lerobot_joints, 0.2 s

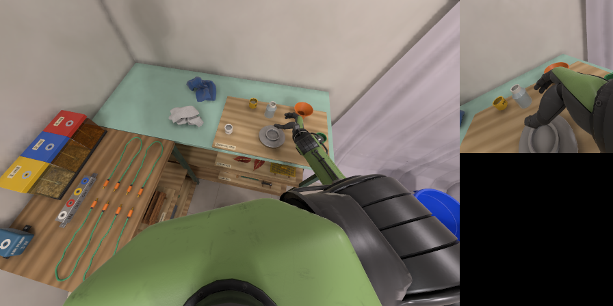R joints -13 37 100 -28 109, 515 -368 109, 71 42 -57, 51 -86 0, 67, tips 15 6 124, 23 88 125, 6 88 125, -10 40 66. Torso joints 805. Base. Camera 110 -14 719, 43 -10 -90, -22 -98 0
{"j1.pos": -13.2, "j2.pos": 37.3, "j3.pos": 99.9, "j4.pos": -27.9, "j5.pos": 108.8, "grip.pos": 70, "thumb_x.pos": 15.1, "thumb_y.pos": 5.7, "thumb_z.pos": 124.3, "index_x.pos": 23.5, "index_y.pos": 88.1, "index_z.pos": 125.3, "middle_x.pos": 6.4, "middle_y.pos": 87.9, "middle_z.pos": 125.4, "ring_x.pos": -10.2, "ring_y.pos": 40.2, "ring_z.pos": 66.5, "t1.pos": 805.3, "forward.pos": 0.0, "left.pos": 0.0, "turn_left.pos": 0.0}

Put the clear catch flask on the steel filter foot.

{"j1.pos": -8.6, "j2.pos": 34.6, "j3.pos": 95.9, "j4.pos": -29.1, "j5.pos": 106.5, "grip.pos": 70, "thumb_x.pos": 15.1, "thumb_y.pos": 5.6, "thumb_z.pos": 124.3, "index_x.pos": 23.5, "index_y.pos": 88.3, "index_z.pos": 125.3, "middle_x.pos": 6.0, "middle_y.pos": 87.7, "middle_z.pos": 125.3, "ring_x.pos": -10.2, "ring_y.pos": 39.5, "ring_z.pos": 67.2, "t1.pos": 805.2, "forward.pos": 0.0, "left.pos": 0.0, "turn_left.pos": 0.0}
